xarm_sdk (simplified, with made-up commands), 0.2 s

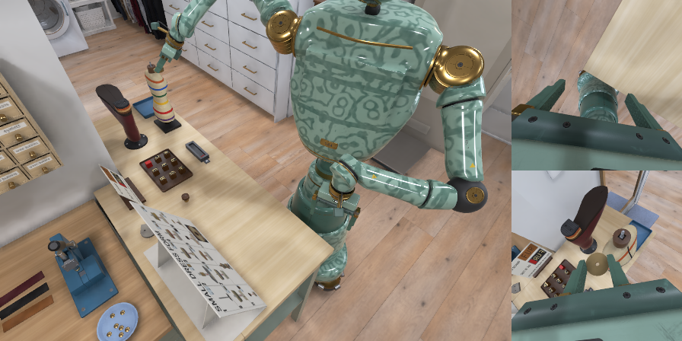R 123 -765 1148, 34 -53 -77, -84 -54 0, 38. L 327 101 960, 6 0 -100, 2 -100 0, 110. Base. Camera 874 151 1722, -58 -35 -74, -51 86 0
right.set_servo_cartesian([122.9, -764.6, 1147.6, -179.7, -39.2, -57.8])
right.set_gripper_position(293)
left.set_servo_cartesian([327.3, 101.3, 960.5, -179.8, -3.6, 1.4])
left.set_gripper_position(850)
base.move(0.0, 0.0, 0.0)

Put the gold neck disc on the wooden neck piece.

right.set_servo_cartesian([92.5, -789.0, 1168.6, -179.8, -39.9, -62.0])
right.set_gripper_position(218)
left.set_servo_cartesian([327.5, 101.4, 960.4, -179.8, -3.6, 1.4])
